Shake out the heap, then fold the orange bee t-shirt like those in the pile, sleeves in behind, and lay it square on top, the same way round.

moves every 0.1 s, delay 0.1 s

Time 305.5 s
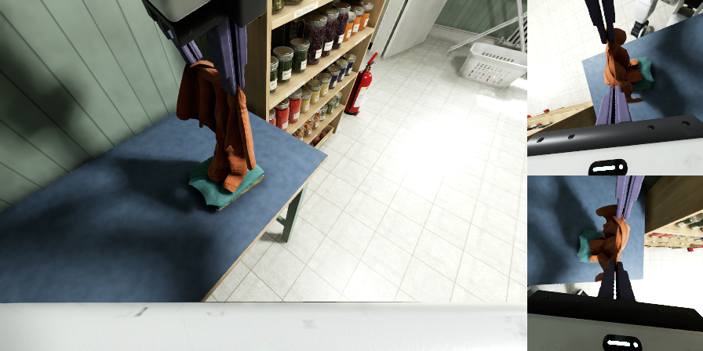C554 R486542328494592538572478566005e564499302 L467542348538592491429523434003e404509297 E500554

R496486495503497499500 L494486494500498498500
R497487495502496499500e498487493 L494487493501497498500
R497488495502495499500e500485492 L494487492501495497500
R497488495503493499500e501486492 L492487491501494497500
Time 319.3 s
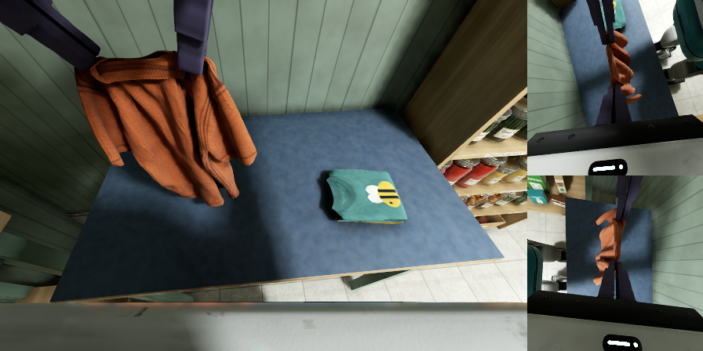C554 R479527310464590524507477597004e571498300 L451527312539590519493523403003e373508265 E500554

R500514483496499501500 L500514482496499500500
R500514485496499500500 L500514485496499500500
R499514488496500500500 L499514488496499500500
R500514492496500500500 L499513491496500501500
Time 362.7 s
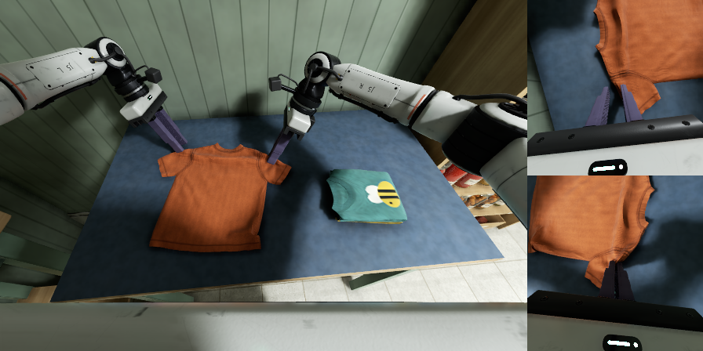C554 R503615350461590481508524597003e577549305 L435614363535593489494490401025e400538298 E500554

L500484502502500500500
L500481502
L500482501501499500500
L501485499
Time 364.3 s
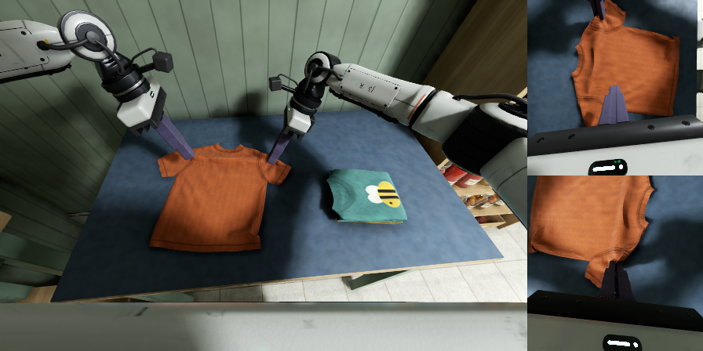C554 R503615350461590481508524597003e577549305 L454595336530595496522489403000e383523284 E500554

L520498470498492501500
L519499474498494501500
L519501476498495501500
L520504477498494501500
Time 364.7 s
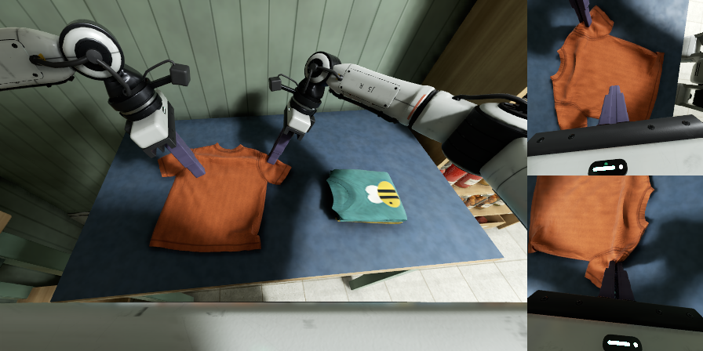C554 R503615350461590481508524597003e577549305 L463594322528596496533487406000e382521283 E500554

L520506476499494501500
L521507476499495500500e509494507
L522509476499495500500e511494509
L522511477499495501500e513499512
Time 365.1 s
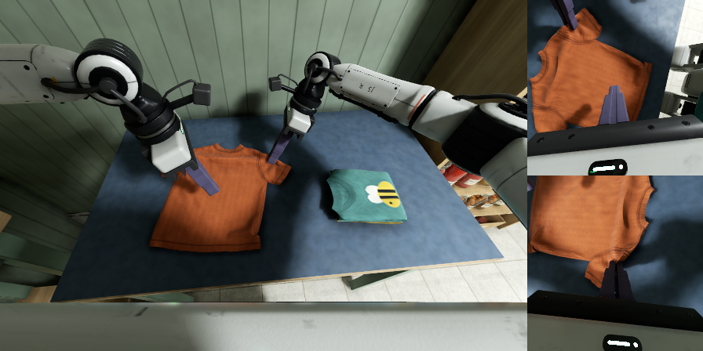C554 R503615350461590481508524597003e577549305 L472596312527596497541486410000e385519286 E500554

L521512477499495501500e515501513
L521512478499495500500
L520512480499495500500
L519512481499495501500
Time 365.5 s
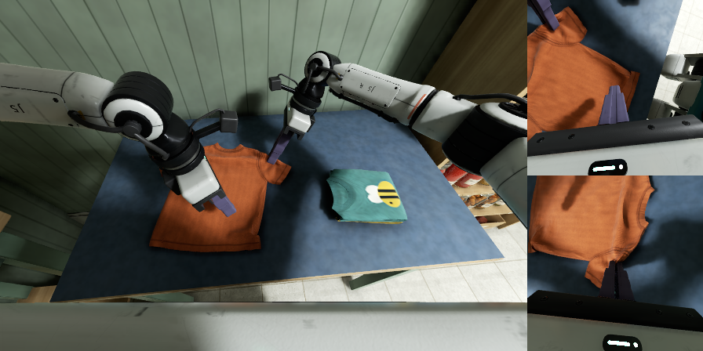C554 R503615350461590481508524597003e577549305 L482601302525597498548485413000e392519292 E500554

L517511483499496501500
L515510485499497500500
L512509488500497500500
L510507490500498500500
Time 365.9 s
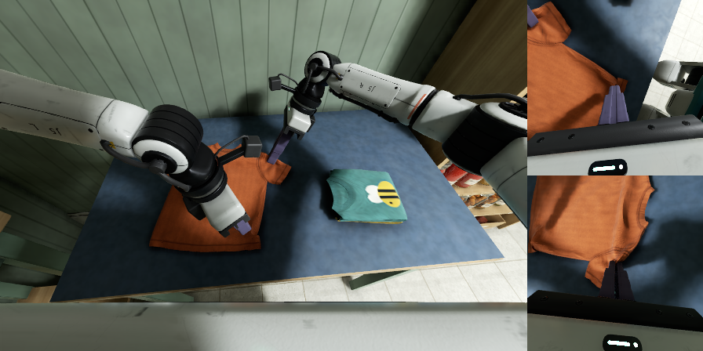C554 R503615350461590481508524597003e577549305 L489606294524597498554485417000e400520297 E500554

L507505493500499500500
L503503497500499500500
L501501499
hold
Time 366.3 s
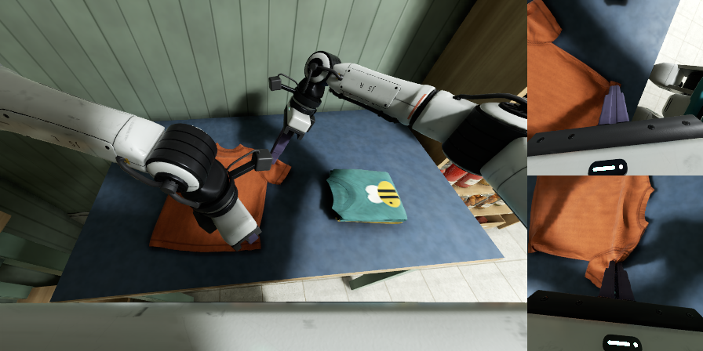C554 R503615350461590481508524597003e577549305 L492609291524597499556485418000e405521300 E500554

hold
L500502500
L500505500
L501508500499500501500
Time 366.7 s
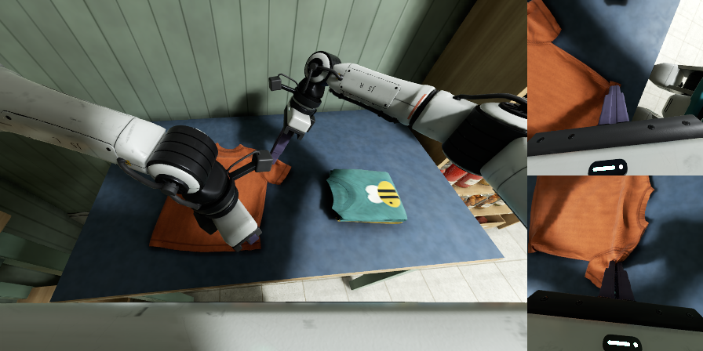C554 R503615350461590481508524597003e577549305 L492609291524597499556485418000e405522300 E500554

L502511499
L501513499500500502500
L501513499e508503504
L501510499500500501500
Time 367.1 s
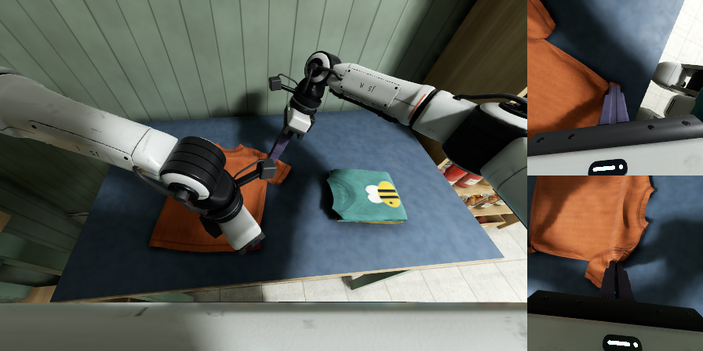C554 R503615350461590481508524597003e577549305 L493614290522598498556486418000e407524301 E500554

L501507499
L501505499
L500503499
L500501498
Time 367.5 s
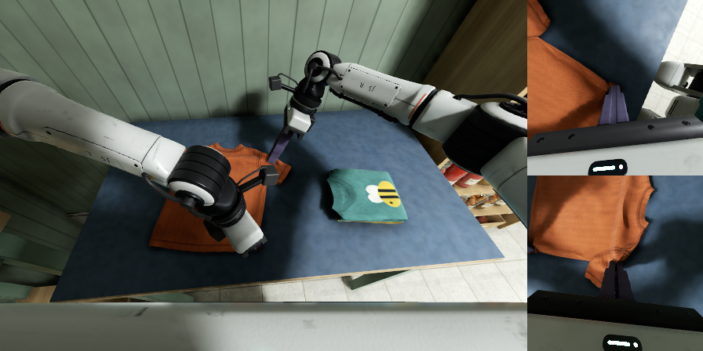C554 R503614350461590481508524597003e577549305 L493617290521598498556486418000e409525302 E500554

L500500497
L500500496
L500501495
L500501494
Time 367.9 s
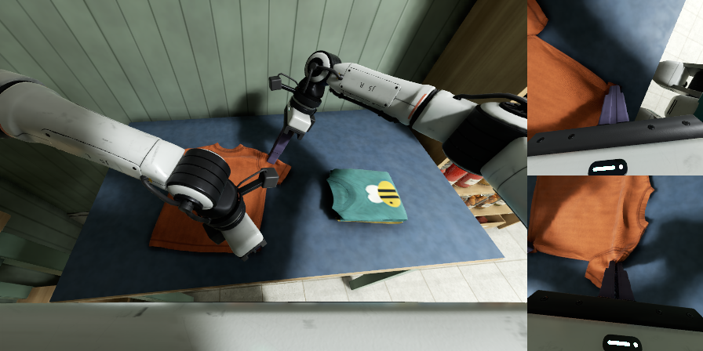C554 R503614350461590481508524597003e577549305 L493617289522598498556486418000e409525302 E500554

L500500493
L500500493
L501500494
L501501494
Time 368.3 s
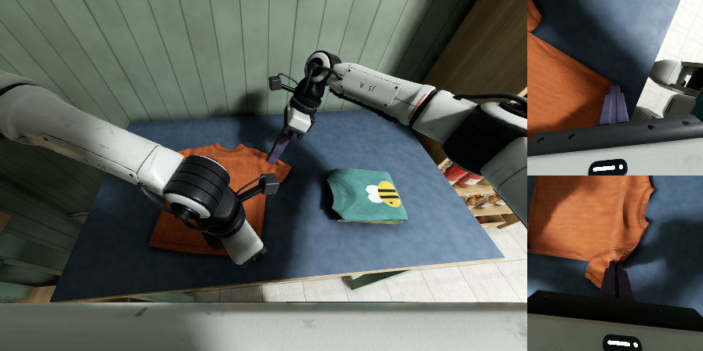C554 R503614350461590481508524597003e577549305 L493617286521598498556486418000e410526303 E500554

L500501494
L499500494
L499500495
L500501496
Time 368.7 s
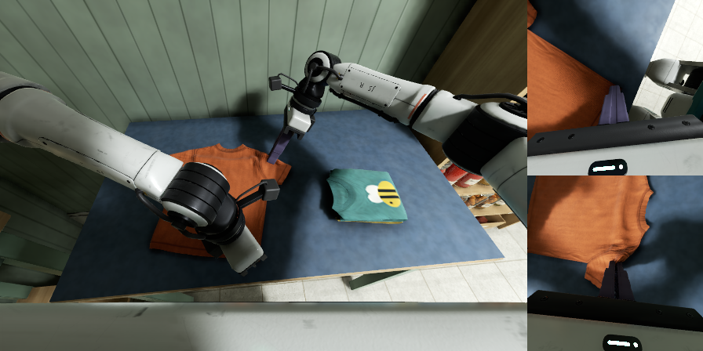C554 R503614350461590481508524597003e577549305 L493617283521598498556486418000e411526303 E500554

L500500497
L499497497
L498493498
L498488499500499500500
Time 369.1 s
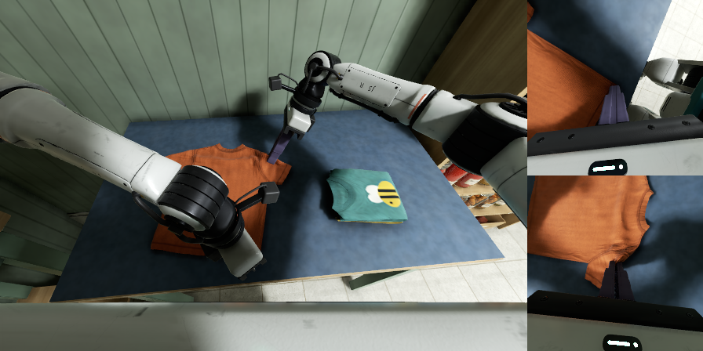C554 R503614350461590481508524597003e577549305 L493616282521598498556486418000e411526303 E500554

L498484500499498500500
L498484499499498500500
L497485500500498500500e497487496
L494488501499497501500
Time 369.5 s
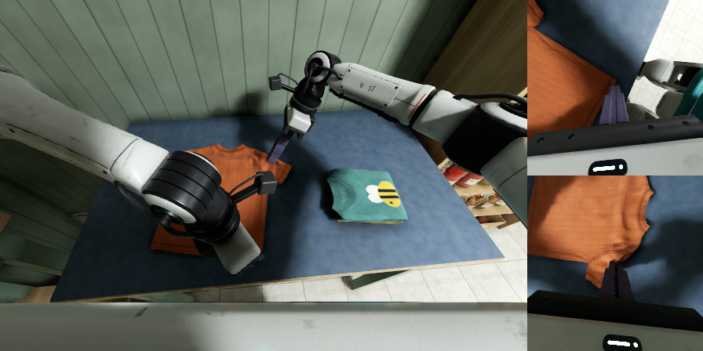C554 R503614350461590481508524597003e577549305 L492609282522598498558486420000e408522302 E500554

L491490504499497501510
L486491507499496501507
L481490510499494501509
L477491512499493501500
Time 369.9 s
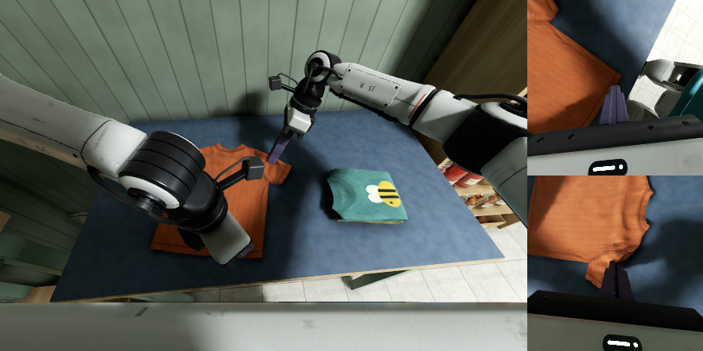C554 R503614350461590481508524597003e577549305 L487605284520598498563485424000e404518299 E500554

L474491515499493502513
L471491517499493503500
L469491519499492503516
L466492520499491503500e474496477
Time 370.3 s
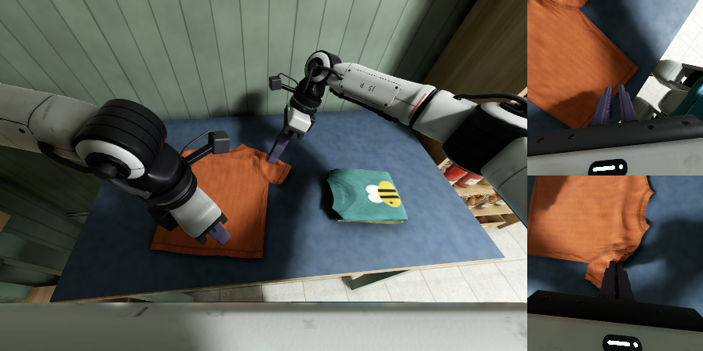C554 R503614350461590481508524597003e577549305 L475600291518598499572486432020e391517291 E500554

L465493521499491503506e477497477
L466492521499491503500e479500478
L466493521499492503505e481503479
L467493520500492503500e485501481
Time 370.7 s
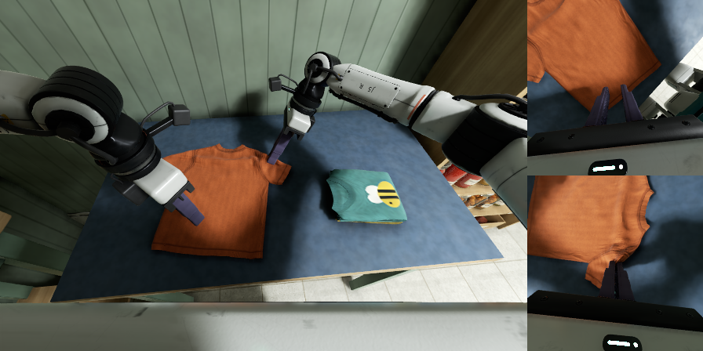C554 R503615350461590481508524597003e577549305 L460597300515599499581488442031e380517280 E500554

L468494519500492503505e486501482
L471495518500493502500e490500485
L474496517500493502503e493501489
L478496514500494502500
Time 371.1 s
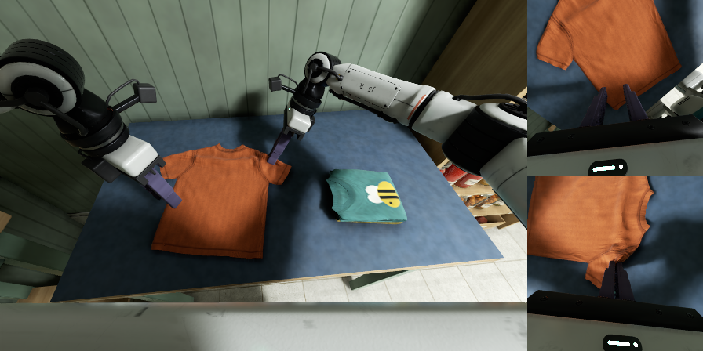C554 R503615350461590481508524597003e577549305 L446595308512599500587490452039e374518272 E500554

L482497511500496502500
L488498508500497502500
L492499505500498501500
L496499503
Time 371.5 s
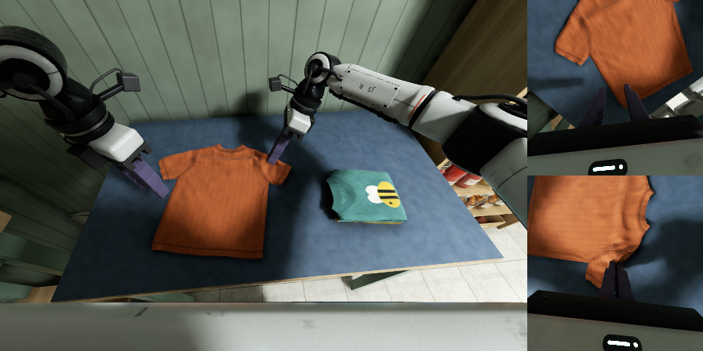C554 R503615350461590481508524597003e577549305 L439594312509600501590492457039e372518269 E500554

hold
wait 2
R500500500500500500510
R500500500500500500505
R500500500500500500516
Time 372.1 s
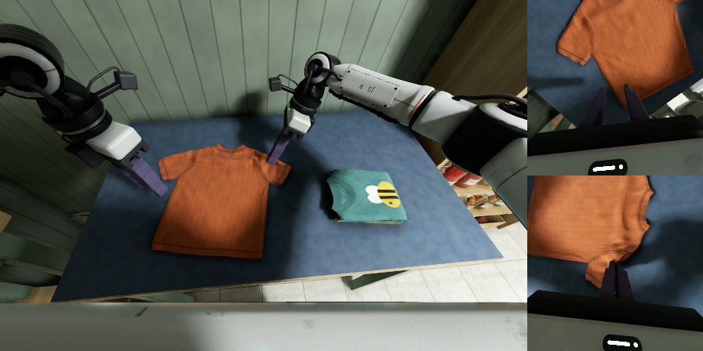C554 R503615350461590481508524597003e577549305 L439594313509600501590492458039e372519268 E500554

hold
hold
hold
hold
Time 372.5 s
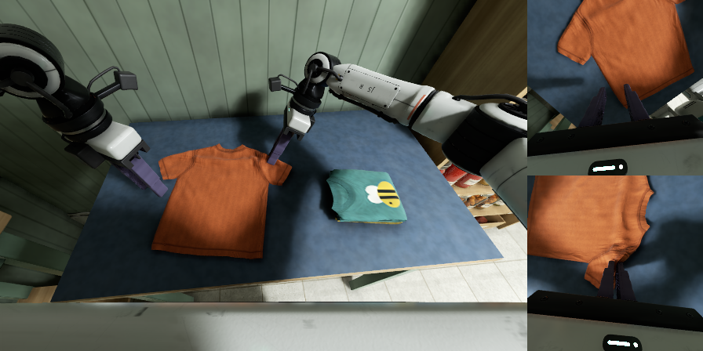C554 R503615350461590481508524597006e577549305 L439594313509600501590492458039e372519268 E500554

hold
R500500500500500500506
hold
hold
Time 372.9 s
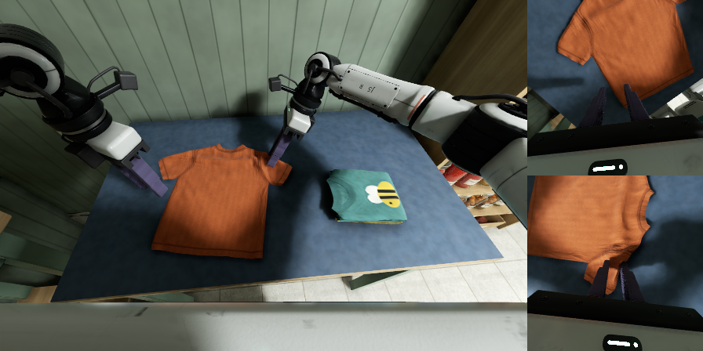C554 R503615350461590481508524597025e577549305 L439594313509600501590492458039e372519268 E500554

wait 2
R500500501501500500500
R500500502502500500500
R500500503502501500500
R500500504502501500500
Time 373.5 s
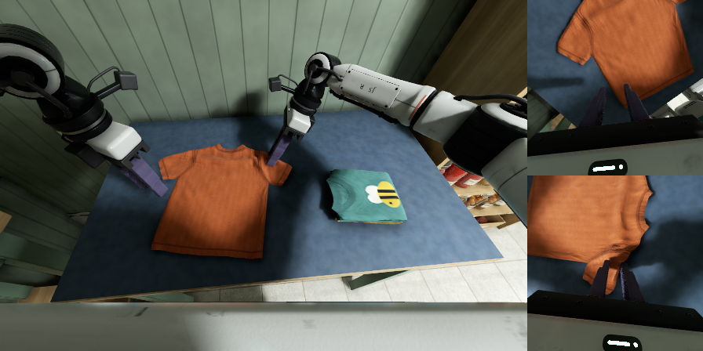C554 R503615351461590483509522597025e578549305 L439594313509600501590492458039e372519268 E500554

R501500505503500500500
R501499506503500500500
R501499508502501500500
R501500509502501500500
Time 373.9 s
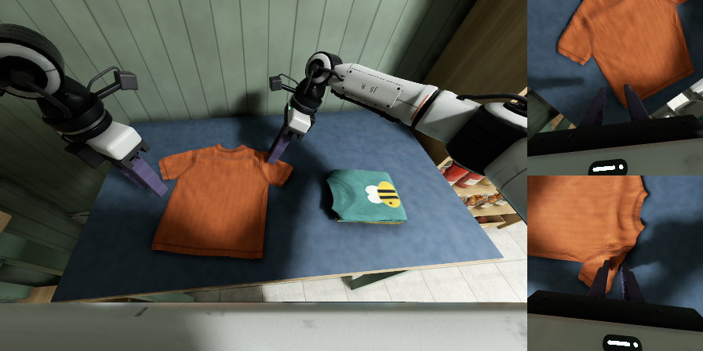C554 R504615353461591487509519598025e579548305 L439594313509600501590492458039e372519268 E500554

R501500509503500501500
R500499508
R501499507502501500500
R500496505
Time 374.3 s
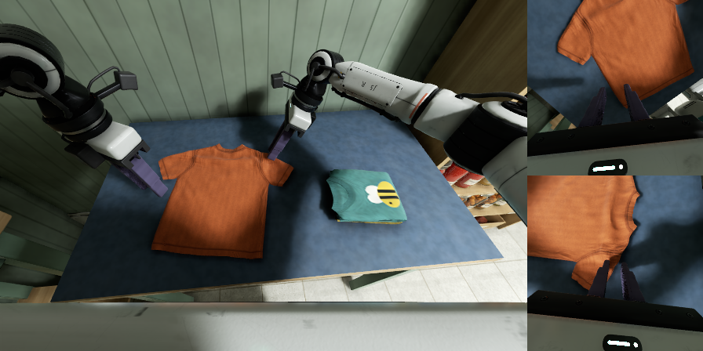C554 R504615357460591490510516598025e578548305 L439594313509600501590492458039e372519268 E500554

R500492503501502499500
R500487503500504498500
R500482503499505497500
R500481502498506497500
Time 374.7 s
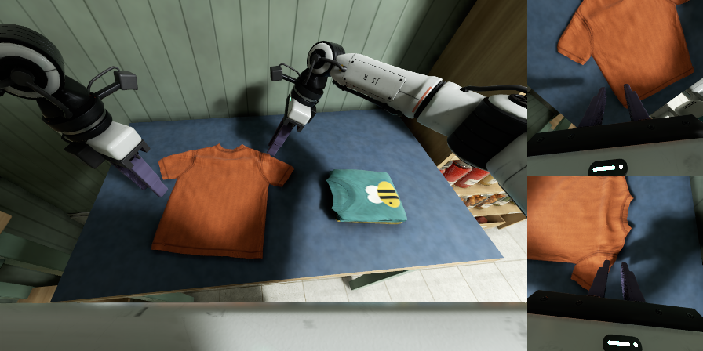C554 R504610359461592492515514598025e578546305 L439594313509600501590492458039e372519268 E500554

R500484501498507497500
R501488500498508497500
R501492499497508496500 L500501501500499500500
R502495498497509496503 L499501503
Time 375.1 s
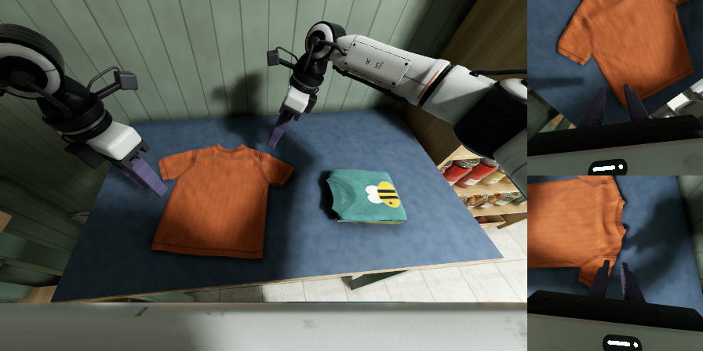C554 R504604359465593493526516595025e577541306 L439594313509600501590492458039e372519268 E500554

R502497497497510497500 L498502504500498501500
R504497496497511497506 L498503505500497501503
R504497495497512496500 L497503507499497501500
R504497494496513496503 L496504508499496501500
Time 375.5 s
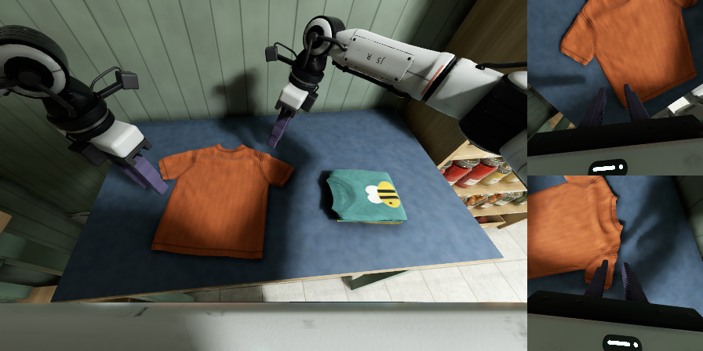C554 R505602357469595494542519589031e577539307 L438595315508600501592493461039e372519269 E500554

R504497493496513496500 L495504509500495501500
R505498493497514496503 L495505510500495501500
R505498492497514496500 L495505511500495501500
R505498492496514496504 L495505512500495501500
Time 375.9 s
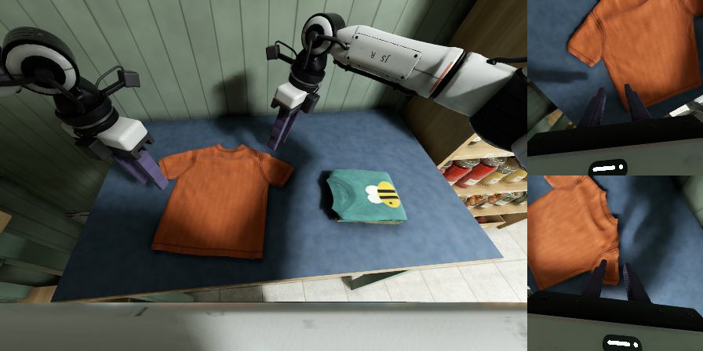C554 R507601354474596496561520577037e579537306 L436597319507600500595494468042e374519271 E500554

R505498492496514496500 L495505513500494501500
R505499492497514496500 L494506513499493501503
R504500492497514496500 L494506513499493501500
R504499492498514497504 L494506514500494501500
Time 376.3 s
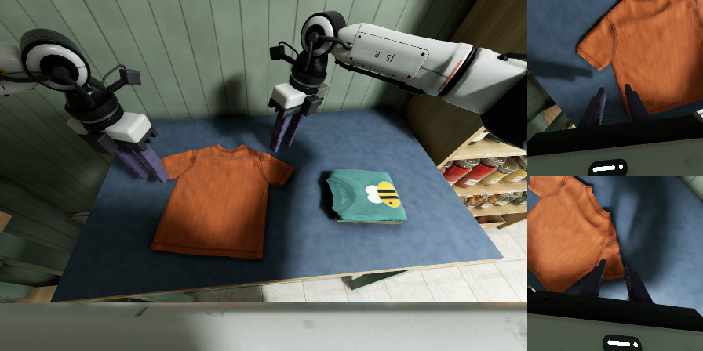C554 R510600351479598496577519561041e581535306 L433599325505600500597495477042e375520274 E500554

R504499493498514497500e504493499 L493506514500494501500e502500503
R504500493498514496500 L493506514500493501504e505498506
R503501493498514496500 L494506514500493502500
R503503493498514496500 L494506513500494502500
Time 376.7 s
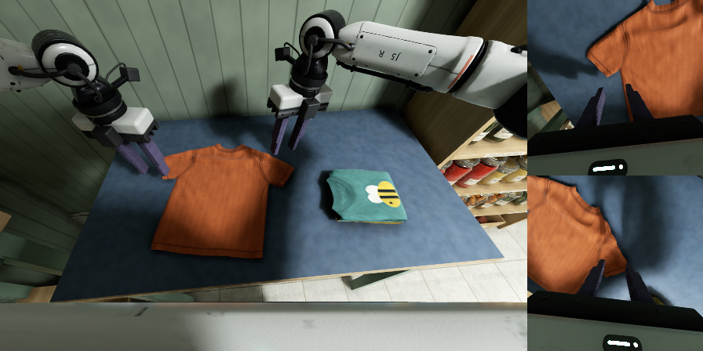C554 R511600348484599497589516542045e583533305 L430602331504600500599496487046e377519277 E500554

R503505492498515496500 L494506513500494501500
R503505492499516495503 L494505513500494501500
R503506492499516495500 L494505512500494501503
R503506492499516496504 L495505511500494501500
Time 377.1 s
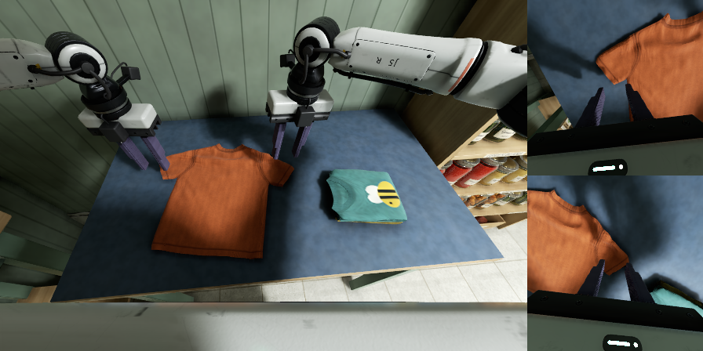C554 R513602344490599498598510519045e583532305 L428604337502600499600498497049e380520280 E500554

R503507492499516496500 L495505510501495501500
R503507493500515496500 L496504509501495501500
R502507493500514496500 L496504509500496501500
R502506494500512497500 L497504508500497501500
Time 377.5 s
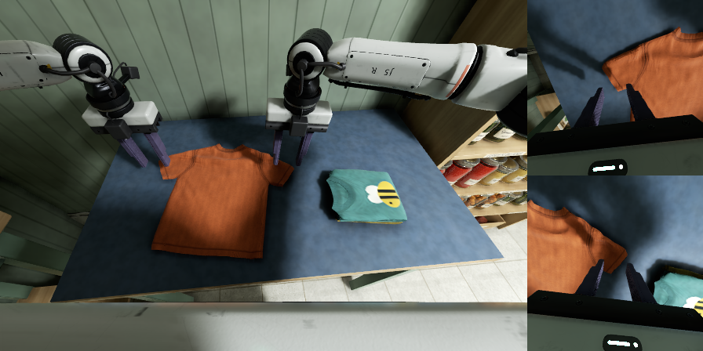C554 R514605341496600499600504495049e583532305 L426606341501600500600499505049e381521282 E500554

R502505495500510497500 L497503506500497501500
R502504496500508498500 L498501504
R501503497500505499500 L499501503500499500500
R500502498500503499500 L499501502500499500500
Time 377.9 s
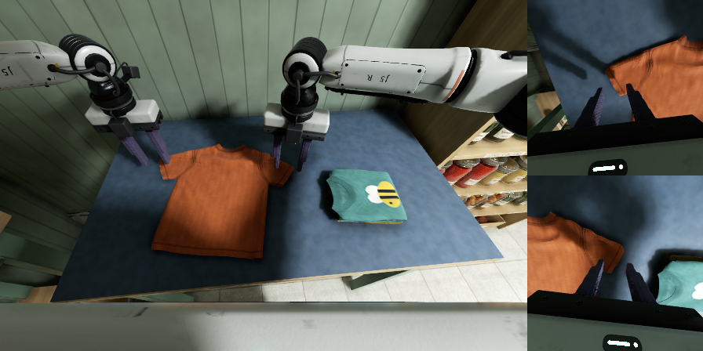C554 R515607339499600500598501481049e582532306 L425607343500600500600501508049e383521284 E500554

hold
hold
hold
R501501500 L500501500
R501504500 L500504500
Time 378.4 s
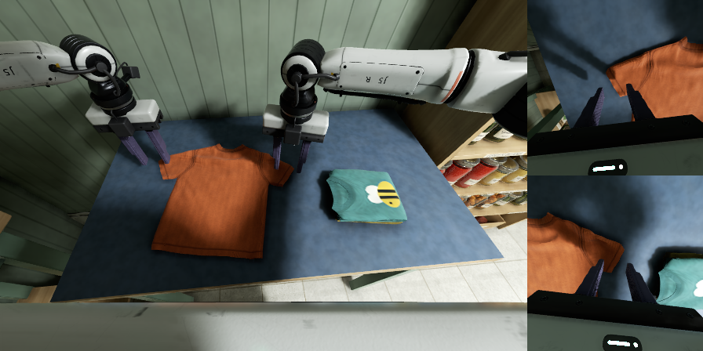C554 R515608338500600500598500479049e582532306 L424608344500600500600501509049e383522284 E500554

R501507500 L500507499
R501510499 L500509500
R501511499 L500511500
R501512499 L500512500
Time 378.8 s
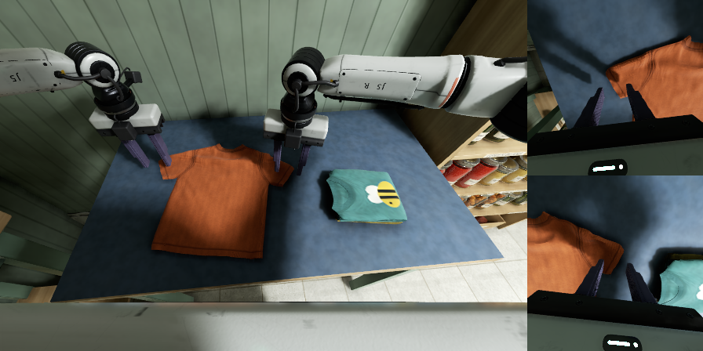C554 R515611338500600500598500479049e582533306 L424611344500600500600500509049e383523285 E500554

R501511499 L499511500
R501510499 L499510500
R501508499 L500508500501500499500
R500505499 L500505500
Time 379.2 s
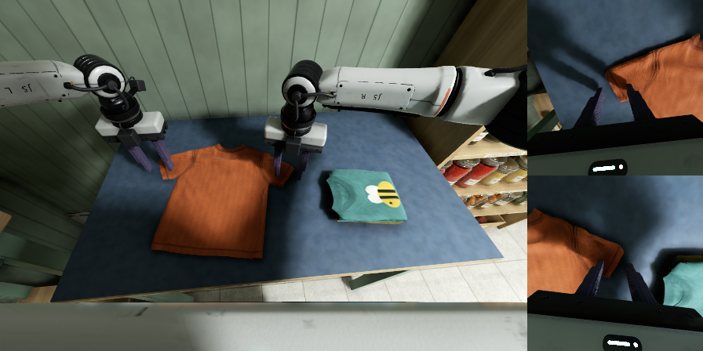C554 R516616338500600500598500479049e582536305 L424616344500600500600500509049e384525285 E500554

R500502500
R500501500500499500500
hold
hold
